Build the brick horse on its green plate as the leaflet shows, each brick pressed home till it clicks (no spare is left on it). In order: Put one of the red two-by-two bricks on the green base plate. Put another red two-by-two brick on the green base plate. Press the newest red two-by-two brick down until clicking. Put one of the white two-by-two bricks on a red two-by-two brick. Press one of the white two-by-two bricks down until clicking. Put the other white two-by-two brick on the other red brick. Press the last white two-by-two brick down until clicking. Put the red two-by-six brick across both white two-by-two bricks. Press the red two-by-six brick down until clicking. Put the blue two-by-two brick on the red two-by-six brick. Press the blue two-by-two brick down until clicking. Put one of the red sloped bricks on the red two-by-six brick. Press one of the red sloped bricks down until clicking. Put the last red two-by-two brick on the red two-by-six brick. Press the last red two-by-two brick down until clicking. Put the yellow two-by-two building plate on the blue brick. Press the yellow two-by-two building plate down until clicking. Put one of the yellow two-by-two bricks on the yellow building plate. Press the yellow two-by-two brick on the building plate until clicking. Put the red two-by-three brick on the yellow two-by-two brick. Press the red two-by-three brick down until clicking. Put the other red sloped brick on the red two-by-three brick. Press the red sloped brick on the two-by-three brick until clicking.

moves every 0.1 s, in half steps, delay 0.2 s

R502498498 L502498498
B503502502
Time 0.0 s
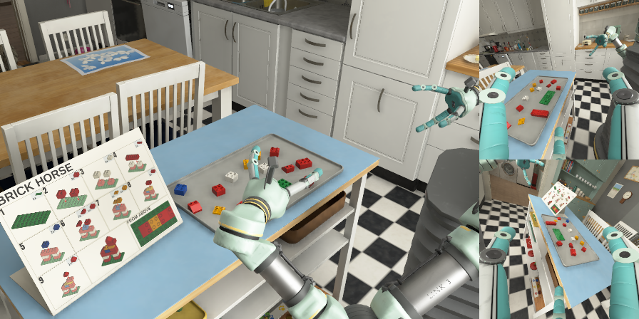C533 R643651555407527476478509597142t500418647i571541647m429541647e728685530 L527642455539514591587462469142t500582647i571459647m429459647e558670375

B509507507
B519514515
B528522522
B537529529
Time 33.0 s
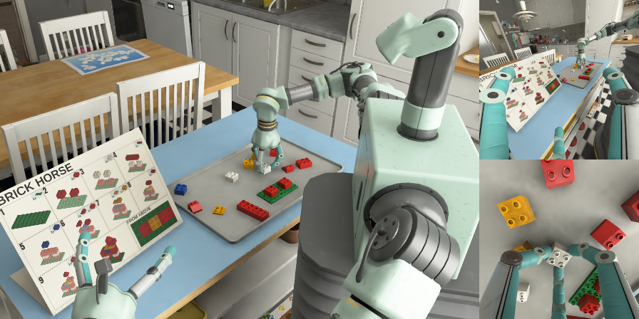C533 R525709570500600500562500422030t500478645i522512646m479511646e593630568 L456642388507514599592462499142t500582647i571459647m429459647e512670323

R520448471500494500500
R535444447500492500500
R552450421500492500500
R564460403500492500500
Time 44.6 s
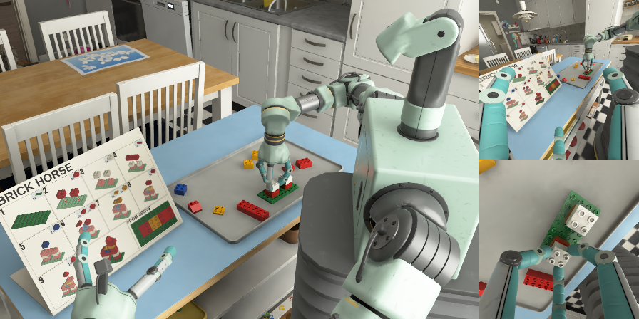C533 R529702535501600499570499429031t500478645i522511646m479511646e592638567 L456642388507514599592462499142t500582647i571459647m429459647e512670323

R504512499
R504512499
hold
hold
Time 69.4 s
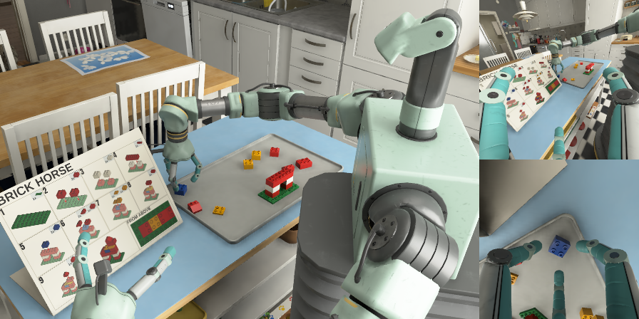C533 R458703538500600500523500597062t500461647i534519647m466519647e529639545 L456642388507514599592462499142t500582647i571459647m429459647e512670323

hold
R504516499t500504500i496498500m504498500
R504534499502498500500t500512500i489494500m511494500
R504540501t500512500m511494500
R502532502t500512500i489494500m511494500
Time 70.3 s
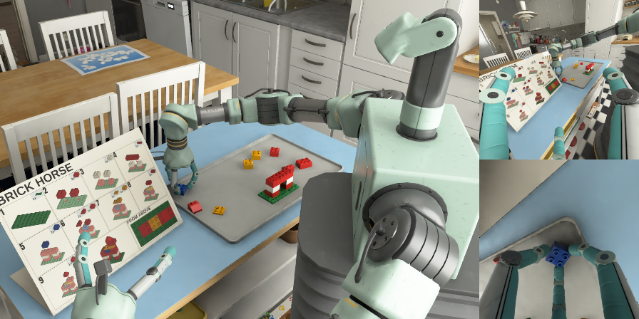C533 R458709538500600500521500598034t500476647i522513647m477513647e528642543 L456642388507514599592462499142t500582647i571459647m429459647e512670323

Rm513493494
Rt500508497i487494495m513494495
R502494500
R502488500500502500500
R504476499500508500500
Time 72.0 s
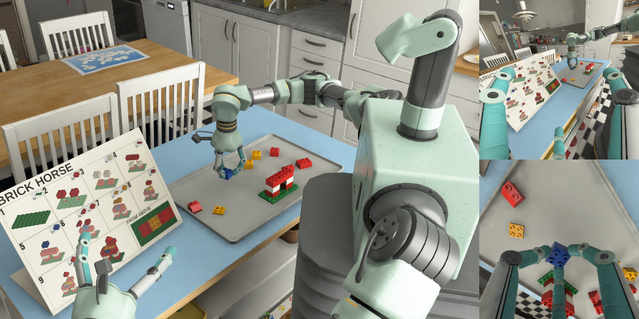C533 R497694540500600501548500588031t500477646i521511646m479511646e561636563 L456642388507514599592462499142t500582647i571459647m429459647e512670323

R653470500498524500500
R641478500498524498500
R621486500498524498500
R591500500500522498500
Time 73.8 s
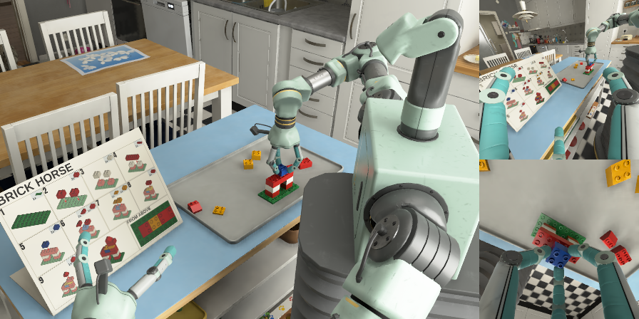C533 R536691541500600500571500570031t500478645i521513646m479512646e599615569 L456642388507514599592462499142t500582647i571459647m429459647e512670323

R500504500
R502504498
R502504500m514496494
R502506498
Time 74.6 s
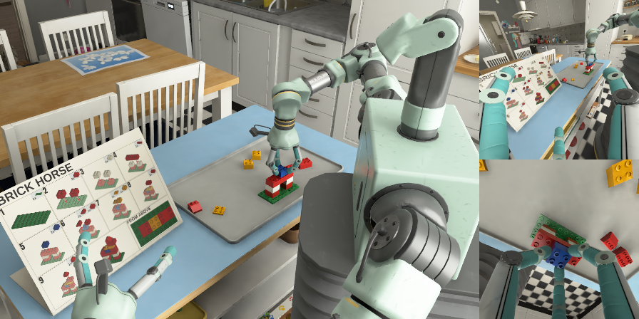C533 R536693541500600500571500570031t500478645i521513646m479513646e598615569 L456642388507514599592462499142t500582647i571459647m429459647e512670323

R502510500
hold
hold
R504500499500500498500
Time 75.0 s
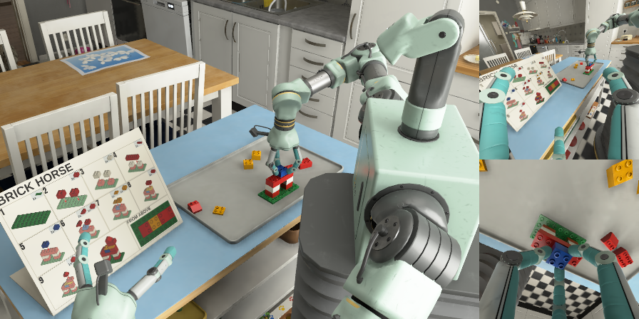C533 R536693541500600501571500570031t500479645i521513646m479513645e598616569 L456642388507514599592462499142t500582647i571459647m429459647e512670323

R504492499502500498500
R502490498
Rt500505498i485495494m514495495
R500492498
R500496498
R500500498
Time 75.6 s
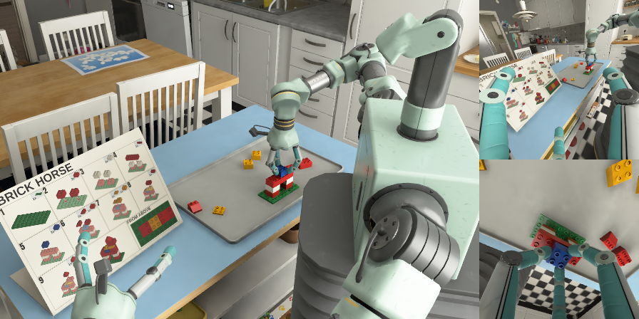C533 R536692541501600501571499570031t500478645i521513646m479513645e598616569 L456642388507514599592462499142t500582647i571459647m429459647e512670323

hold
R502504500
R500504500
R502504498
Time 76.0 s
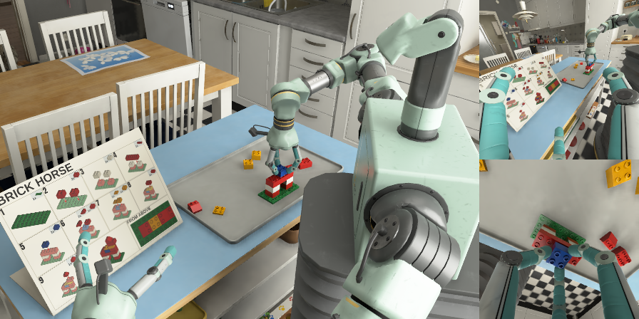C533 R535692541501600501571499570031t500478645i521513646m479513646e597616569 L456642388507514599592462499142t500582647i571459647m429459647e512670323

Rt500503499i487496495m512496496
R503500496i486495494m513495495
R506500497t500505498i485495493m514494495
R504500499
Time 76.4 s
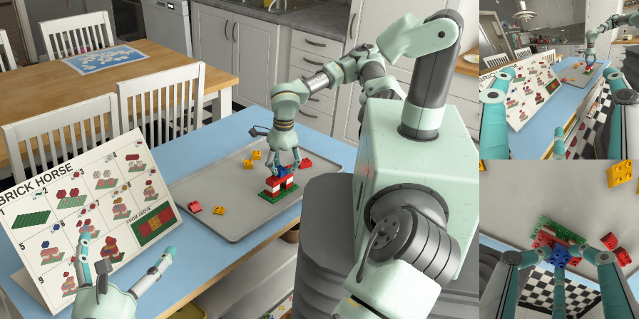C533 R535693541501600502571498570031t500478645i521513646m479513646e597617569 L457642388507514599592462499142t500582647i571459647m429459647e512670323

R504500501
R502504500
R502508500
R502510500m515495494
R502510500
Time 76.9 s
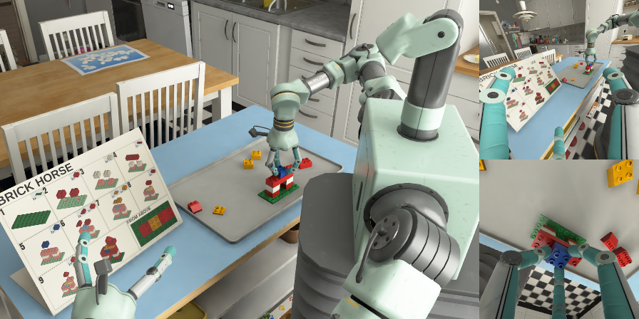C533 R536693541501600501571499571031t500478645i521513646m478512646e597616569 L456642388507514599592462499142t500582647i571459647m429459647e512670323

hold
Ri486495495m514496495
hold
hold
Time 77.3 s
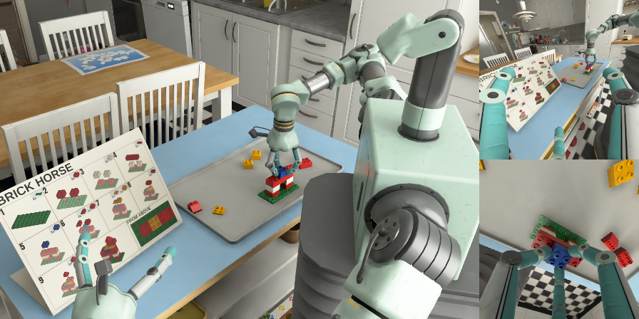C533 R536693541500600502571499570031t500479645i521513645m479513646e597617569 L457642388507514599592462499142t500582647i571459647m429459647e512670323

R502502500498500500500t500502500i493497498m507498498
R502496500t500499500i499500500m500499500
R502490500496500501500t500498500i501501500m499500500
R504484501t500497500i502501500m498501500
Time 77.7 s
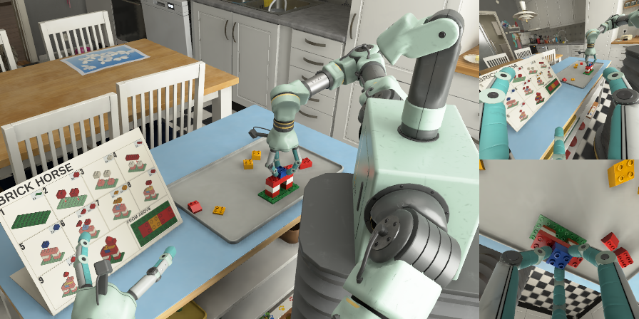C533 R536694541501600501571499570031t500479645i521513646m479513646e597617569 L456642388507514599592462499142t500582647i571459647m429459647e512670323

R509472505t500497500i503502500m497502500
R515464510t500497500
R525468519t500497500
R530478526t500496501i502501500m499501500
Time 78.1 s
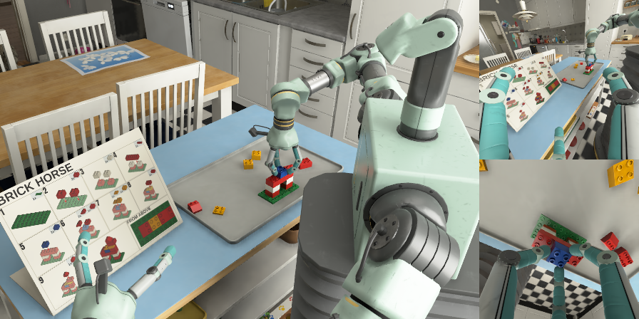C533 R536692541501600500571500570037t500475645i524514646m476514646e598616569 L456642388507514599592462499142t500582647i571459647m429459647e512670323

R532490526t500496501m499501500
R527500523m499501500
R518508514t500498501i501500501
R509514507
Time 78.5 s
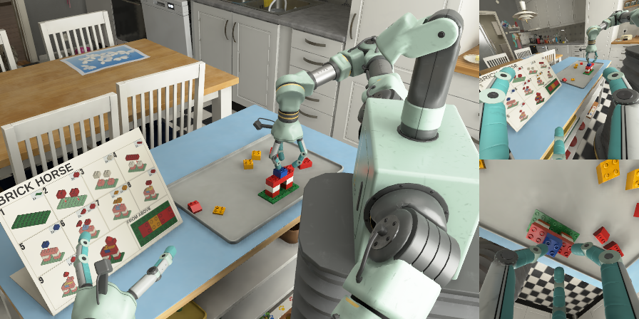C533 R539688545500600500571500570044t500471646i526516646m474515646e603610568 L457642388507514599592462499142t500582647i571459647m429459647e512670323

R504526501m499500500
R502532500
R504530499t500499500
R506524501t500497501
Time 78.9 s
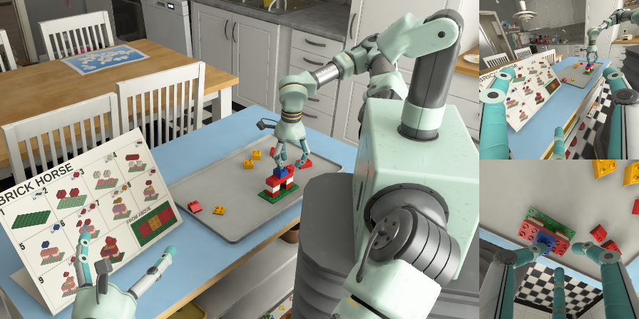C533 R541690547500600500571500571046t500470646i527516647m473516646e605608568 L456642388507514599592462499142t500582647i571459647m429459647e512670323

R508498503
R508472503t500494504
R508468503t500494504
R504472499
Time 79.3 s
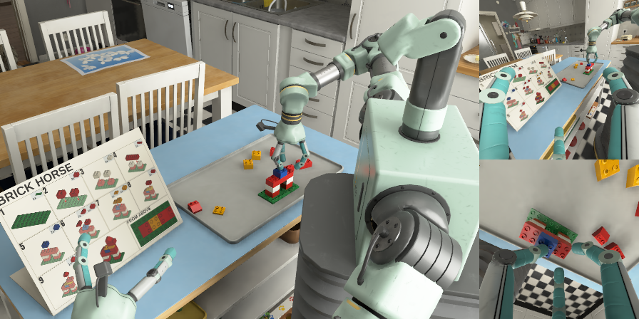C533 R541691546498600499571502570045t500472644i527516647m473516646e605608567 L456642387507514599592462499142t500582647i571459647m429459647e512670323

R504482498502500500500t500501500
Rt500502499
hold
Rt500501499
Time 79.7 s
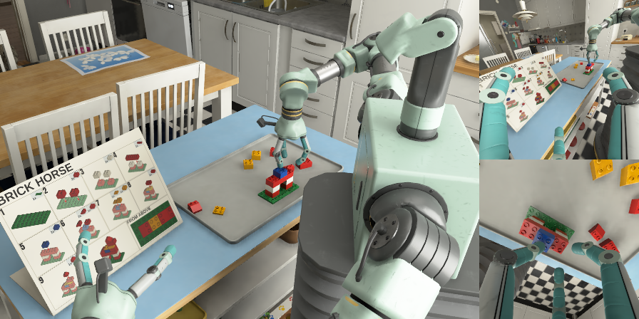C533 R542687547500600499571500570048t500466648i527516647m473516646e606607567 L456642389507514599592462499142t500582647i571459647m429459647e512670323

hold
hold
R498482496t500493500i507504500m494504501
R487470492500498500500m494504500
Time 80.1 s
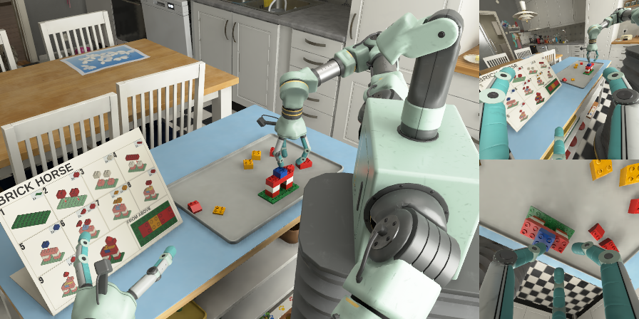C533 R541687547500600500571500570047t500468647i527516647m473516646e606607567 L456642388507514599592462499142t500582647i571459647m429459647e512670323

R459468481500486500500m495503500
R429482467500472500500t500498500
R402500456500454500500
R385516450500442500500
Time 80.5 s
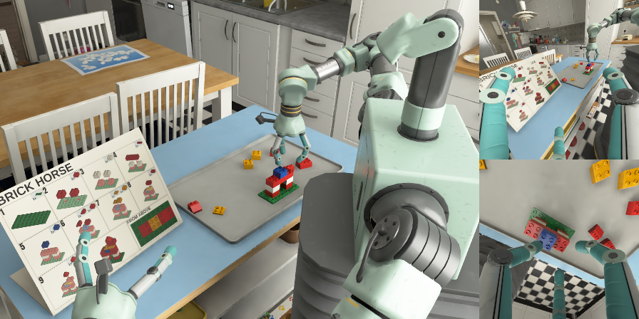C533 R540684546500600500570500571060t500462647i533519647m467519647e604608568 L457642388507514599592462499142t500582647i571459647m429459647e512670323

R376526445500434500500
R376528444500430500500
R375530442500428502500
R376528444502428502500
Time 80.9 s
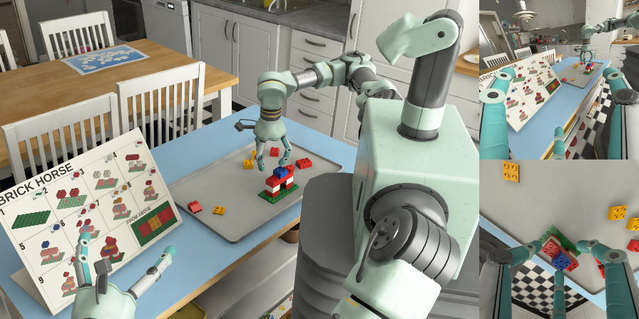C533 R523685539500600500548500588062t500461647i534520647m467519647e587625569 L456642388507514599592462499142t500582647i571459647m429459647e512670323

R376530444502428502500
R374530444502428502500
R374530444500426502500
R376530445500426500500
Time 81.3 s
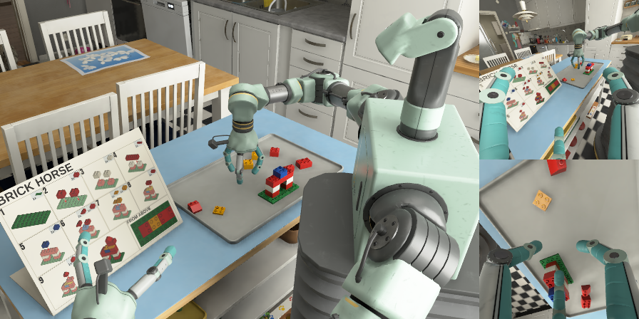C533 R504690530500600500512500599062t500461647i534520647m467519647e565636564 L456642388507514599592462499142t500582647i571459647m429459647e512670323

R385528450500426500500
R395526455500430502500
R419524464500436502500
R440520473500446502500
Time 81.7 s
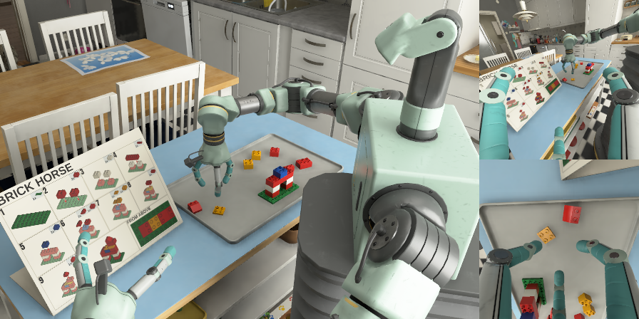C533 R484696521501600500473500596062t500461647i534520647m467519647e545639556 L456642388507514599592462499142t500582647i571459647m429459647e512670323

R466516484500462502500
R485512492500478502500
hold
hold
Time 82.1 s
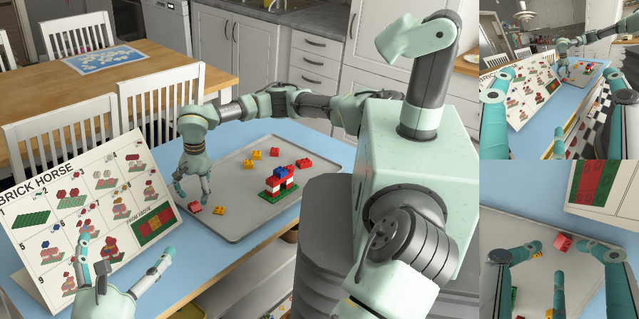C533 R472699516501600500444500583062t500461647i534520647m467519647e535639549 L456642388507514599592462499142t500582647i571459647m429459647e512670323

hold
hold
R500516500t500504500i496497500m503498500
R500534502500498500500t500512500i489493500m510494500
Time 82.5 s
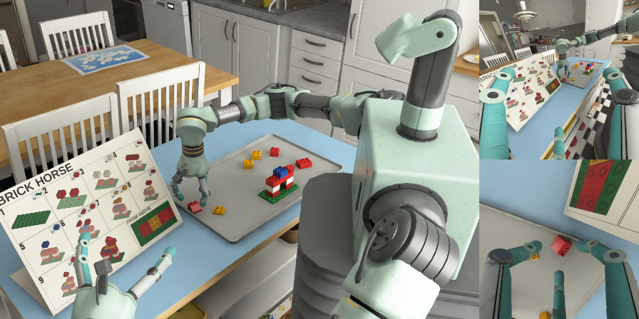C533 R472701516500600500441500581062t500461647i534520647m467519647e534640549 L456642388507514599592462499142t500582647i571459647m429459647e512670323

R500540502t500512500i489493500m510494500
R502532500t500512500i488493500m510494500
Rt500512500i488493499m511494500
R502508500t500512500i489494499m511494500
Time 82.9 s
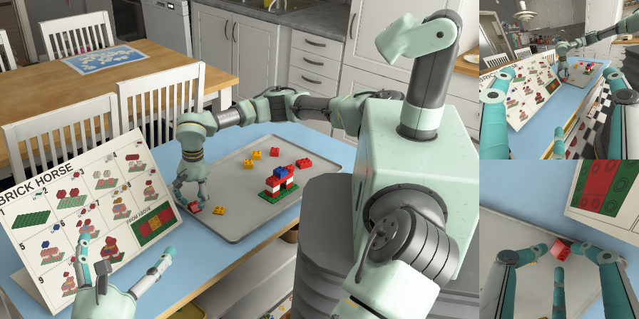C533 R472705516500600500440500580040t500473647i524514647m475514647e534642548 L456642388507514599592462499142t500582647i571459647m429459647e512670323

Rt500506500i494497500m505497500
Rt500501499i497499498m504499498
Rt500502498i492497496m508497496
Rt500506497i488494494m513494494
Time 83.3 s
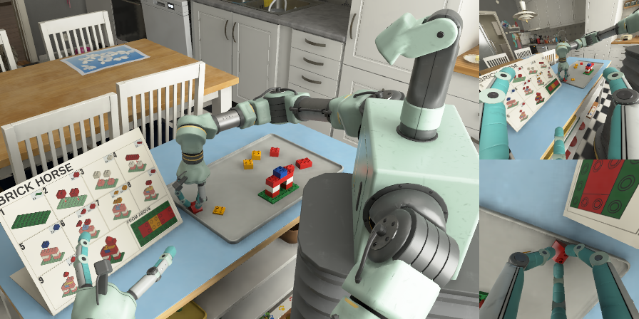C533 R471706516500600500440499580023t500484647i518509648m480510648e534643548 L457642388507514599592462499142t500582647i571459647m429459647e512670323

Rt500509496i483492492m517492492
hold
hold
Rt500501499
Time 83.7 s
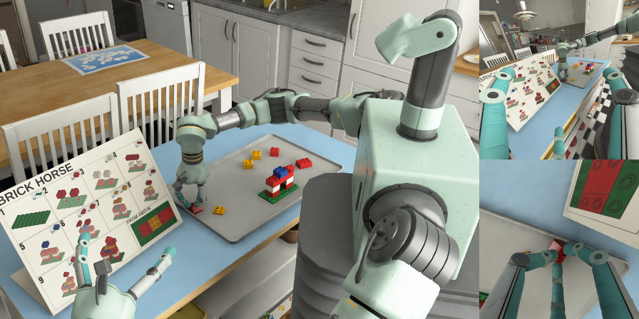C533 R471707516500600500440499580016t500491643i518505647m480507647e534643548 L456642388507514599592462499142t500582647i571459647m429459647e512670323

hold
R504498498
R504496498
R504490499500502500500
R504476499500514500500
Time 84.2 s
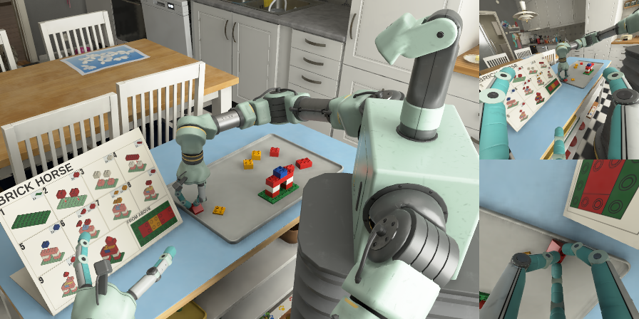C533 R471707516500600500440500580015t500493642i518503646m480507647e534643548 L456642388507514599592462499142t500582647i571459647m429459647e512670323

R510462503500528500500
R532448510500546500500i484499493e520490518
R559440519500558500500
R590444529500568500500
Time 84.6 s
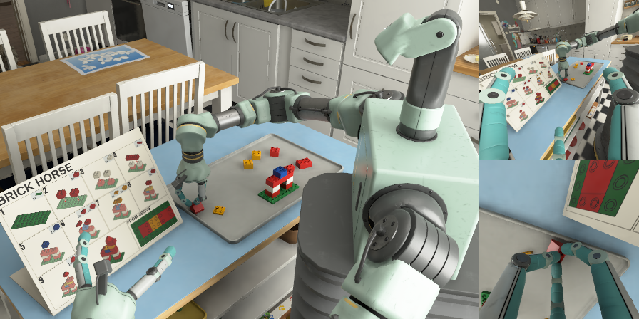C533 R472705516500600500445500583014t500493642i518502646m480506647e535642548 L456642388507514599592462499142t500582647i571459647m429459647e512670323

R614450536500572500500
R628458540500572500500
R632462541500572500500
R634464541500572500500
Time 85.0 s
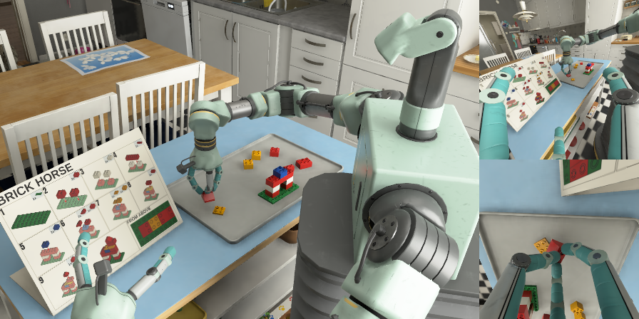C533 R483696520500600500475500597014t500493642i518502646m480506647e544640555 L456642388507514599592462499142t500582647i571459647m429459647e512670323

R634464541498574500500
R636464541500574500500
R634466539500574498500
R626474536500572498500
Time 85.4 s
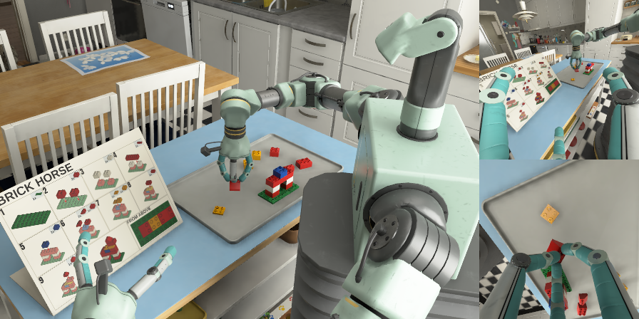C533 R503691526499600500513500599014t500493642i518502646m480506647e563637564 L456642388507514599592462499142t500582647i571459647m429459647e512670323

R609482532500570498500
R584496525500564500500
R559506517500554500500
R534512510500538500500
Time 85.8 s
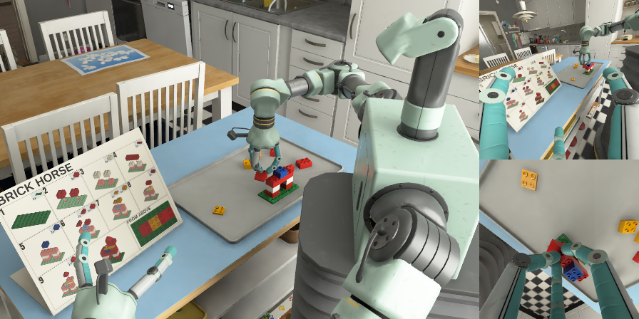C533 R522687533500600500550500586014t500493642i518502646m480506647e583628569 L457642388507514599592462499142t500582647i571459647m429459647e512670323

R517510504500522500500
R506506501
hold
hold
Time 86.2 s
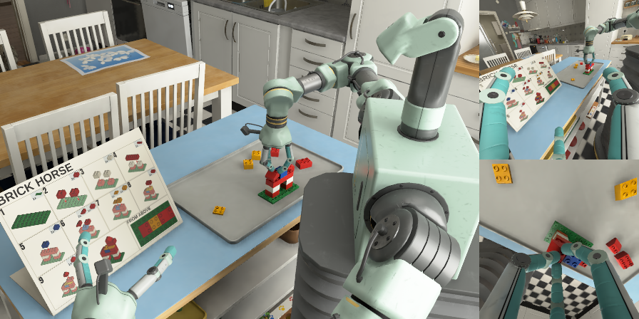C533 R530688535500600500570500572014t500493642i518502646m480506647e591622569 L456642388507514599592462499142t500582647i571459647m429459647e512670323

hold
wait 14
R506498503498510500500
R511498507498518500500
R511500509498520500500
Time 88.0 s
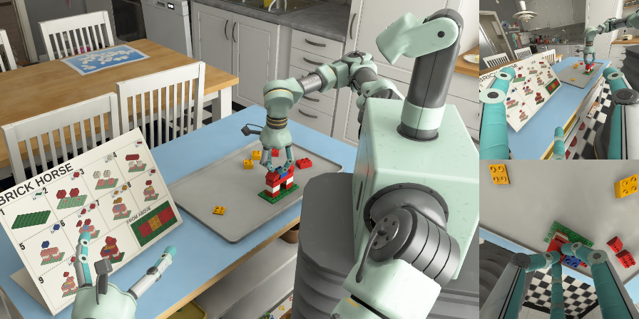C533 R530689535500600500571500571014t500493642i518502646m480506647e591622569 L456642388507514599592462499142t500582647i571459647m429459647e512670323

R509502505
hold
R502504500
R502504500
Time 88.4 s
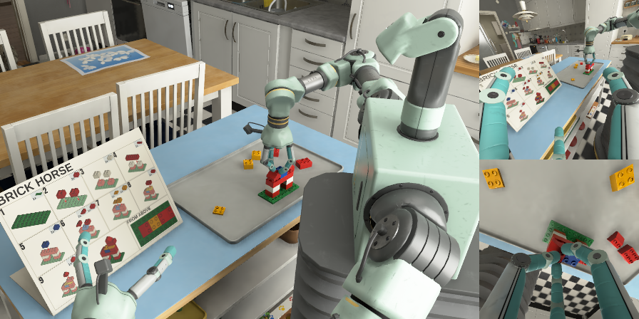C533 R531689536500600499576501564014t500493642i518502646m480506647e593621569 L456642388507514599592462499142t500582647i571459647m429459647e512670323

R502506498
R502508498
R502510498
R502510498
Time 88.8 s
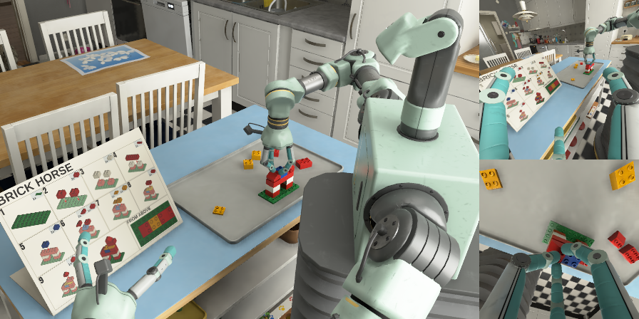C533 R531690536500600499577501564014t500493642i518502646m480506647e593621569 L456642388507514599592462499142t500582647i571459647m429459647e512670323

R502512498
hold
hold
hold
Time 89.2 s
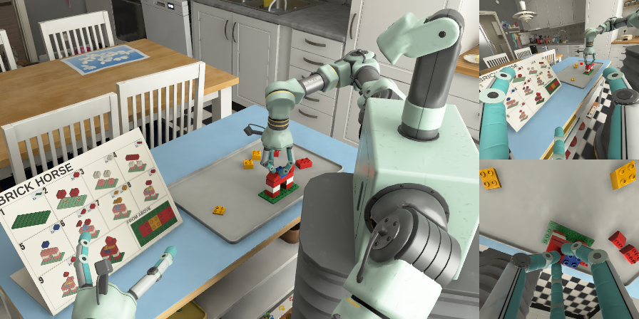C533 R531690536500600500577501564014t500493642i518502646m480506646e593621569 L457642388507514599592462499142t500582647i571459647m429459647e512670323

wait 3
R502502498t500499500i486496493m516495493
R502498498t500494502i491499496m511498495
R500492498t500484504i501505499m501503499
R502484500502500500500t500478504i509510501m492508500
R506480503t500482503i511511502m491509501
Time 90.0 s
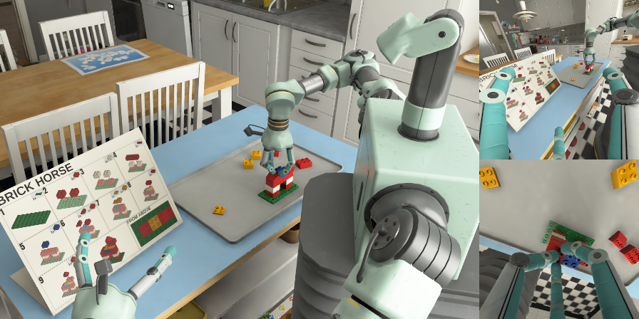C533 R531691536500600499577500564017t500489643i519501645m480505646e593621569 L456642388507514599592462499142t500582647i571459647m429459647e512670323

R513482506i508511501m492508501
R517486508i503507501m497504501
R517490510i500504500
R517492510
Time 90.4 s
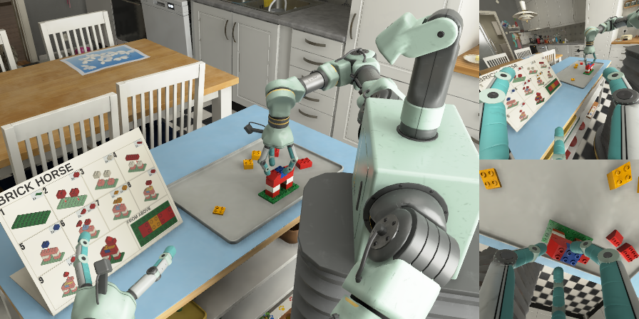C533 R532689537500600500577500564046t500469646i528514646m473515646e593620569 L456642388507514599592462499142t500582647i571459647m429459647e512670323

R515494510
R515496510
R515498508
R515498508
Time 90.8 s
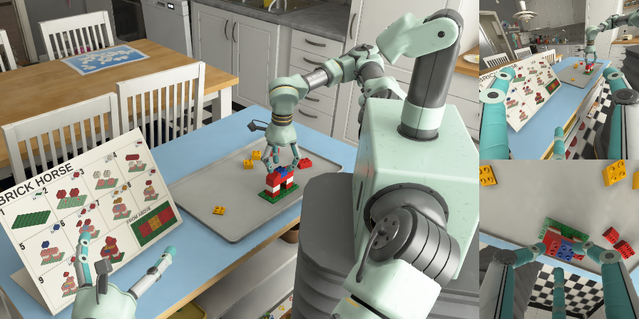C533 R534688539500600500577500564047t500468647i528516647m472516647e596617569 L456642388507514599592462499142t500582647i571459647m429459647e512670323

R513498506
R511500505
R508504503
R506508501
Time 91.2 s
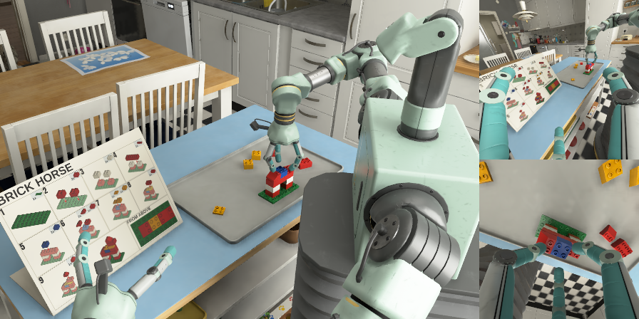C533 R536688540500600500577500564047t500468647i528516647m472516647e598614569 L456642388507514599592462499142t500582647i571459647m429459647e512670323

R504514501
R504526501
R504534499
R502528500
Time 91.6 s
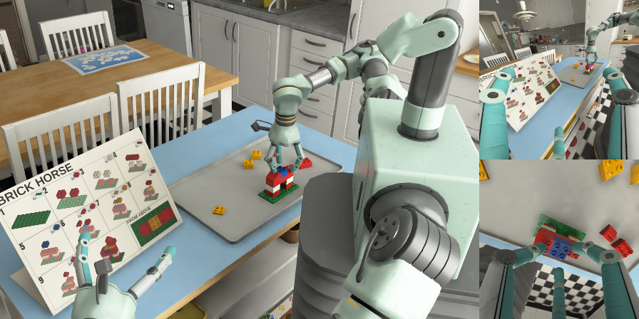C533 R536689541500600500577500564047t500468647i528516647m472516647e599614569 L456642388507514599592462499142t500582647i571459647m429459647e512670323

R506520499500500498500
R508494501
R508468503t500499502
R506462503
